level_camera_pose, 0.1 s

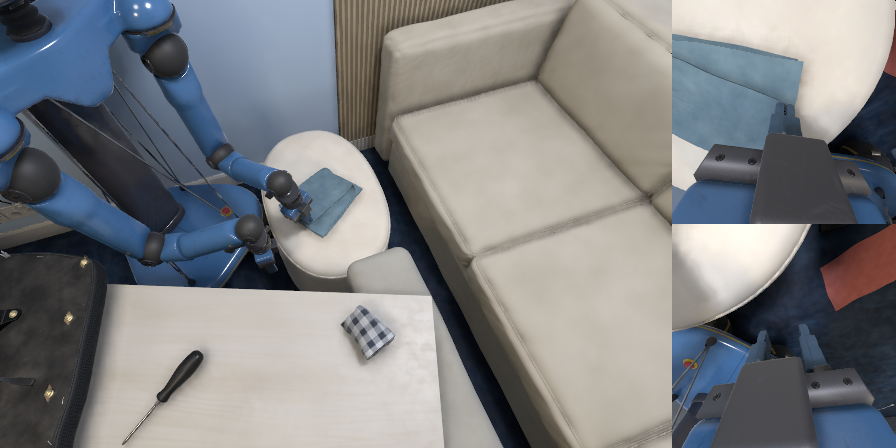R -247 1051 473, 6 100 0, 30 -1 -95, 42. L -136 1047 627, 25 97 3, -55 16 -82, 3. Camera 1497, -3 86 50, 100 4 0
R438763368506600500530499405042 L466762407525597503445516418003

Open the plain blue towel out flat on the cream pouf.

R444762370505600500541498409042 L463756412527596497443513419000
